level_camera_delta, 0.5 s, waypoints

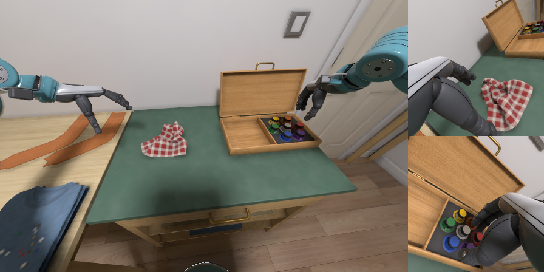R 339 266 385, 0 100 0, 14 0 99, 44, tips 15 17 124, 21 77 125, 4 77 125. L -289 265 351, 37 93 -6, -49 14 -86, 96, tips 15 12 123, 21 -106 124, 4 -106 125. Base. Head -7 45. Camera 465, 0 70 71, 100 0 0

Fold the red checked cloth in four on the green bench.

R500500500500500500501t500500500m500500500 L525502534510527531500 B500500500 E501500
